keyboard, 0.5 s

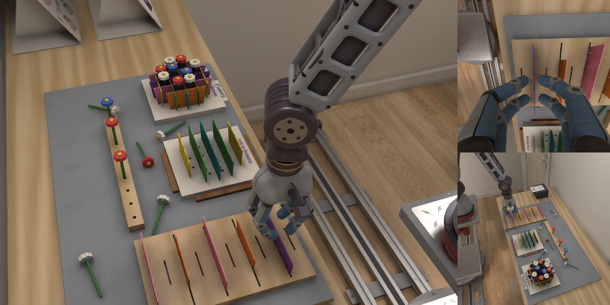R 89 695 539, 0 100 1, -95 0 -31, 14, tips 18 -15 146, 18 15 147, -18 15 147, -18 -15 147. Base. Camera 777, 0 70 72, 100 0 0

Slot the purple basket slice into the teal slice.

> a1 f19 x9 thumb 0 4 0 index 0 -5 0 middle 0 -5 1 ring 0 5 0
